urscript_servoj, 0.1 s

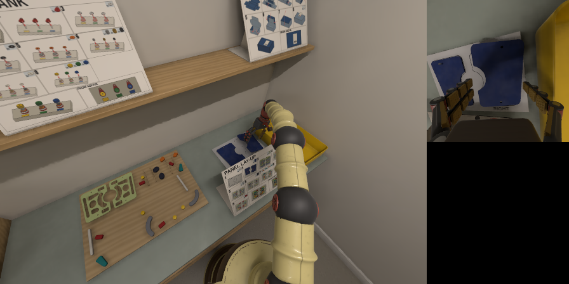R joints -1 64 8 43 11 73 -39, 818 67 63, -15 18 -97, 57 -78 -23, 118. Torso joints 257. Base. Camera 59 207 904, 62 12 -77, 19 -98 0
servoj([-0.0179, 1.1183, 0.1414, 0.7441, 0.1974, 1.2805, -0.6861])
rq_move(27)
set_torso([0.257])
set_base([0.000, 0.000, 0.0000])

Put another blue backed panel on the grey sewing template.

servoj([-0.0187, 1.1244, 0.1383, 0.7382, 0.1927, 1.2862, -0.6847])
